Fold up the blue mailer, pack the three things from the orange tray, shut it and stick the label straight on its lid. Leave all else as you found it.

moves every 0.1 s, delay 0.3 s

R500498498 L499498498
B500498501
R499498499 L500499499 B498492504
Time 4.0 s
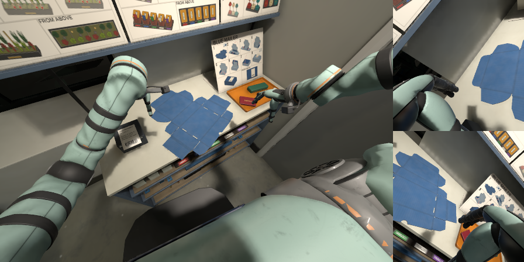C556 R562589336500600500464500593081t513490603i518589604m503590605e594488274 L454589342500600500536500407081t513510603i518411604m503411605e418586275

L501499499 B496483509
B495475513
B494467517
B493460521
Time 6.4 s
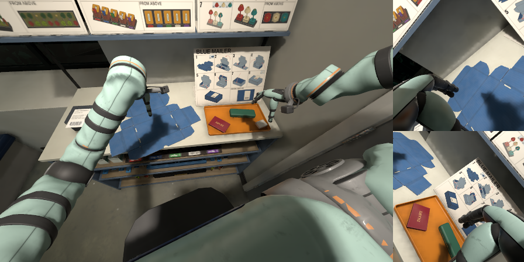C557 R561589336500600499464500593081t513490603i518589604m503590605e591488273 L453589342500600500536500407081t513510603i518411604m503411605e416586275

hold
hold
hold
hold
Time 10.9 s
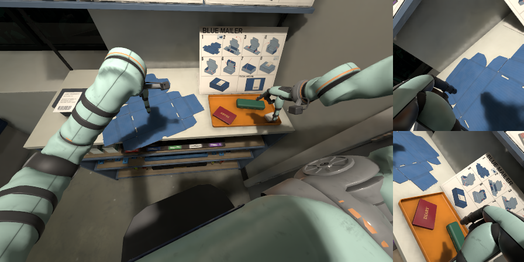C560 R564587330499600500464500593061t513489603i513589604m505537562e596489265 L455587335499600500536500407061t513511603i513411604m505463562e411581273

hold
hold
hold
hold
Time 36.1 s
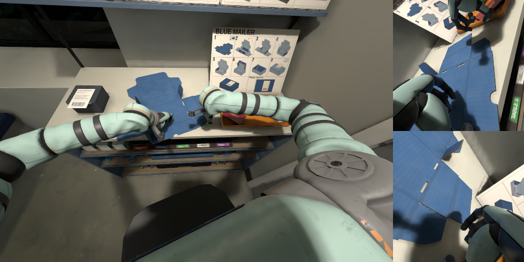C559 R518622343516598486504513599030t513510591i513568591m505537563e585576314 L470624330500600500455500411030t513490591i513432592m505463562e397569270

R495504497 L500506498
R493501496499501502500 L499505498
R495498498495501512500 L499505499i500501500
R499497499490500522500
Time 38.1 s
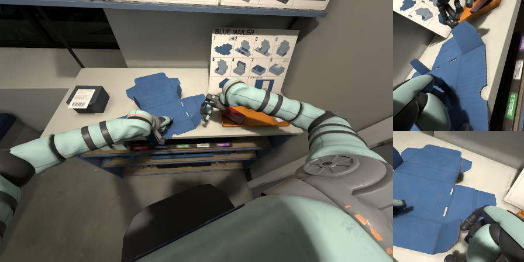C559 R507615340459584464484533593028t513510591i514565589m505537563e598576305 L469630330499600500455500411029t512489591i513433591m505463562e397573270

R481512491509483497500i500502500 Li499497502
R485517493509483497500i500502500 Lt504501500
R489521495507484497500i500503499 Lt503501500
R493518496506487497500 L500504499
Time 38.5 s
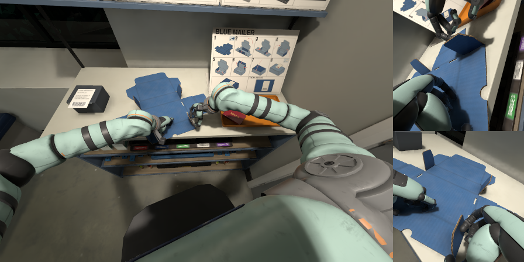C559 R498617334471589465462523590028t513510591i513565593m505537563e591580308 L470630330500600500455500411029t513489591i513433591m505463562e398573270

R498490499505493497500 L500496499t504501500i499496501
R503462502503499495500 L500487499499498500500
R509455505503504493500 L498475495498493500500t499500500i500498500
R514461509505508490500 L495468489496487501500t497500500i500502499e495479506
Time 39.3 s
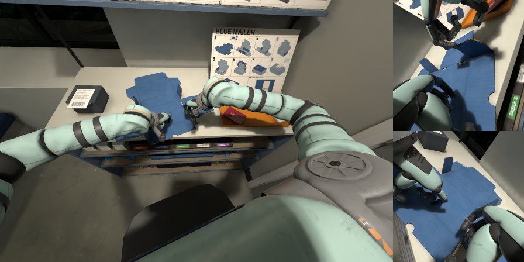C559 R497610334492597477448516584030t513510591i513569592m505537563e587573314 L469621327500600497464497407031t515490591i513430592m505463562e396567270

R521499524503512495500e505497498 L455487492497469501500
R520501525501510498500 L446494495498469500500
R519503526500509499500 L441499497498469501500
R521507529500510497500 L440504499498469502500
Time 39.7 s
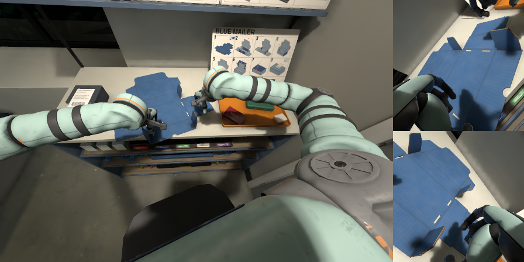C560 R507607344502599486470514594030t513510591i513568592m505537563e587566317 L459608321501599488506488401030t513490591i513431592m505463562e392556271

R522514534501512495500 L442513503497472505500
R521520536501512492500 L446521505495477506500
R518519530501510492500 L457520505494482506500
R513514522501507494500 L469515504495487505500
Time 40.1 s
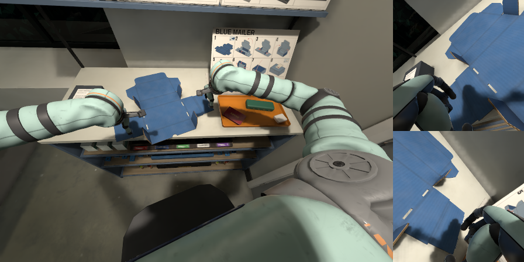C559 R517609357503599485486515598030t513510591i513568592m505537563e590566316 L435608320507599487550486415030t513490591i513431592m505463562e383551263

R507507511501504497500 L484508501
L495501499500498502500
hold
hold
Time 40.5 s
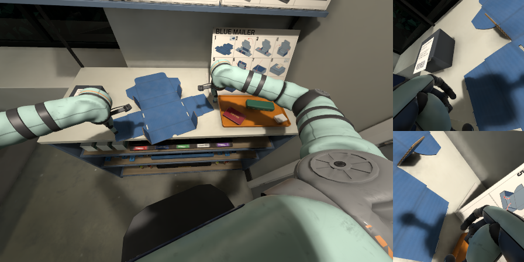C559 R525617370511598484502516599030t513510591i513568592m505537563e586568317 L416617323503598481573484434030t513490591i513431592m505463562e382552261

hold
hold
R499498500 L500499500
R499498500 L500499500
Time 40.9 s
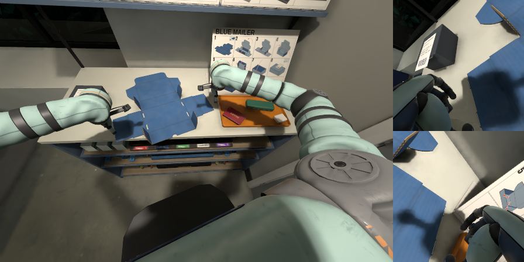C559 R526618371512598485503515599030t513510591i513568592m505537563e586568317 L415617323502598481574486435030t513490591i513431592m505463562e382553262

hold
hold
R497513498 L499513498
R494526498 L498526498
R494526498 L500527498
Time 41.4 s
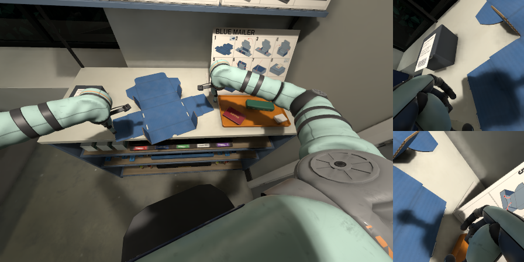C559 R525618371512598485503515599030t513510591i513568592m505537563e585568317 L415618323502598481574486435030t513490591i513431592m505463562e382553262

R496520498 L501521499
R494511496 L505511501
R493502495500499501500 L508501502501500498500
R495496496497499507500i500501500 L506496501504500492500
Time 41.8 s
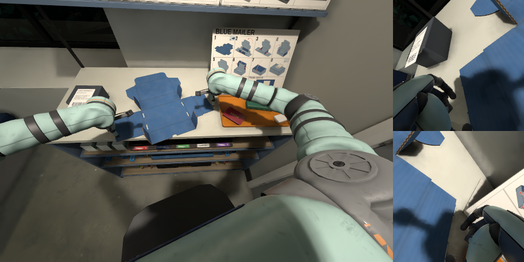C559 R524627371512598485504515599030t513510591i513568592m505537563e583573317 L415626323502598480575485435030t513490591i513431592m505463562e384558262

R497493497494500513500 L503493500506500487500i500501500
R496489497494500514500 L503489500506500486500i501504499
R495485497495499512500i501495499 L504485501506500488500i501506499
R492482495495499510500i501493499 L507482502505501491500i501508499
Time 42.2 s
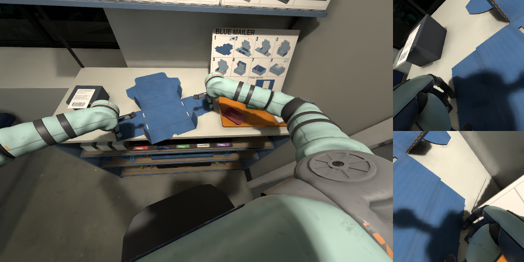C559 R521629370508598483502517599031t513510591i513570592m505537563e582575316 L417629324507598483574483435031t513490591i512429592m505463562e384561261

R489480493496499508500i501491498 L512480503503501492500i502509499
R484481492497498506500i502489498 L516481505502502493500i502511499
R481484491497498505500i502487498 L519484506502502494500i502512499
R480489489497498505500i502487499 L521489507502502494500i502512499
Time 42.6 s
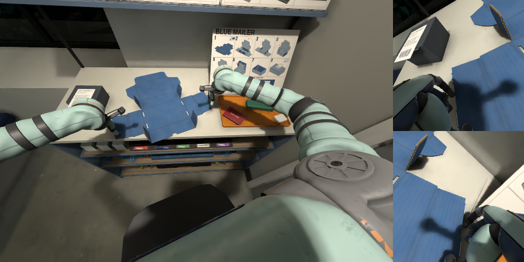C559 R520624370491597476500524597033t513510591i512575592m505537563e587573315 L418624325523597491571477434033t513490591i512426592m505463562e379559255

R483492489497498504500i501489501 L519492505i502510500
R498485491500499497500i500496502 L508486495497501503500i500504501
R512476493504499490500i499504502 L497476486495501509500i499496501
R511482494503499492500i499506501 L496482487497501508500i499494501
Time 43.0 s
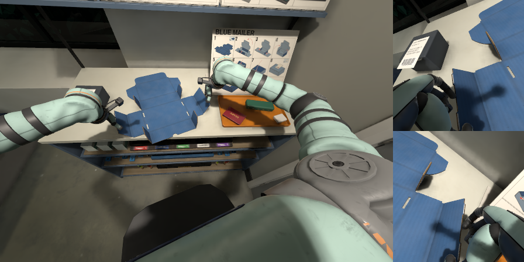C559 R514616367483595474498526596029t513510591i514566588m505537563e586570317 L424616328531595495569474433029t513490591i513434590m505463562e379557257

R505492496501500497500
L499498498
Ri500501500
R501500501500500499500 L498500499499500501500
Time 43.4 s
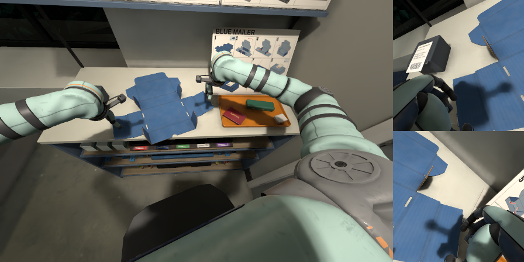C559 R515610364491597476499524597028t513510591i513565591m505537563e587566317 L425610324523597490570476433028t513490591i513435591m505463562e379551259

R508507507502500495500 L488506498497500505500
R515515514504500491500 L478515497496500509500
R515524514 L477525497
R511530510500500501500 L483530498501500498500
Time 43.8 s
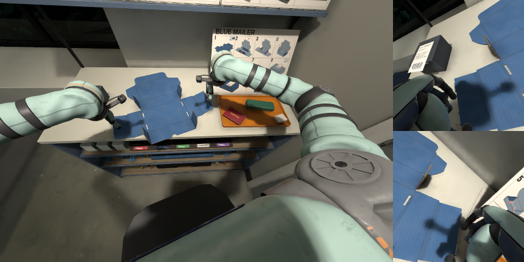C559 R516610364492597476499524597029t513510591i513567591m505537563e587565317 L424610324522597489571477433030t513490591i513433591m505463562e380551259

R504529504496500510500 L493528499505500490500
R498521499493500517500 L501521500508500483500
R494505495492500520500 L506505502510500480500
R492491495493500519500 L509491503509500481500
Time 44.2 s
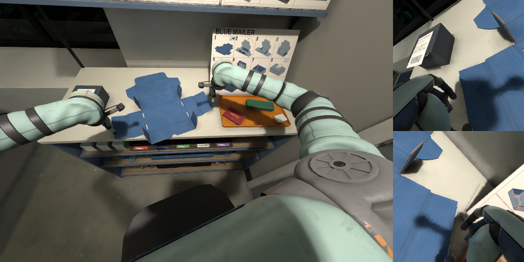C559 R522621370499598478501522598029t513510591i513568591m505537563e586570316 L415620323516598486572479434030t513490591i513433591m505463562e379556256

R492485495495500512500 L509485503506500488500
R491485495 L510485503
R489486494 L511486504i500500501
R487487493i500499500m500500501 L513487505
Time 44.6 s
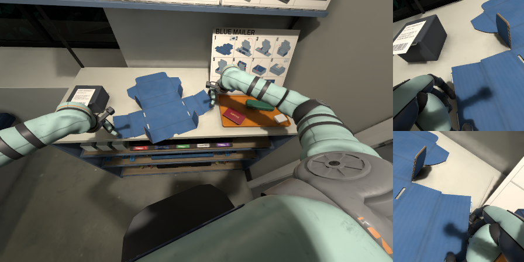C559 R519624369473591468493532595030t513510591i513568591m505537562e590573312 L418624325542591497565468431030t513490591i513432591m505463562e375562248

R486488493 L515489505i500500501
R487489493501499499500 L515489504499500501500
R496486493503500494500i500499500 L508486498497500506500
R506482494505500489500 L500481492495501512500i500501500
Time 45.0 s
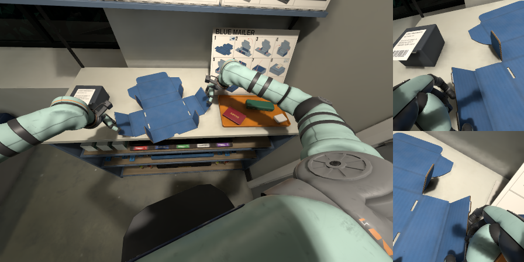C559 R515618367470589466493533594030t513510591i513569591m505537562e589571314 L422618327545589500564467430030t513490591i513431591m505463562e375560250

R509481495506500488500i500499500 L497481490494501513500
R508484496505500489500i500499500m500499501 L497484490495500511500i500501500
R505490497503499493500i500499500 L498490494i500501500
L499495498499500502500
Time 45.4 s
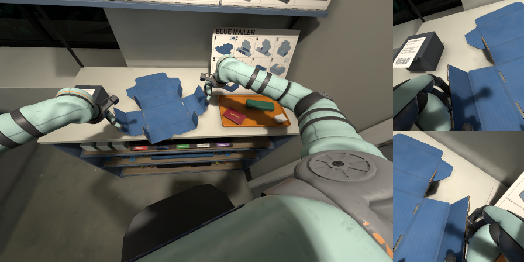C559 R513613365477593470495530595030t513510591i513568591m505537562e589568315 L425613326537593496567470431030t513490591i513431592m505463562e377555254

hold
Rm499500499
Li500501499
Lm500501500
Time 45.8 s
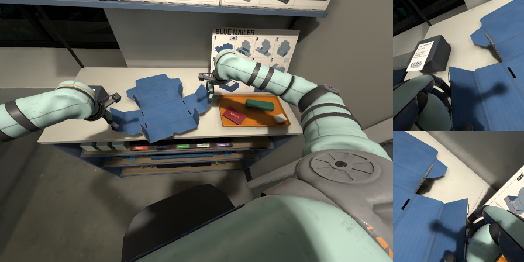C559 R516609364487596474497526597029t513510591i513568592m505536563e588564317 L424609324528596492569474433030t513490591i513432592m505463562e378551256

Rm500501500 L500498498
R500498498 L501498498
hold
hold
hold
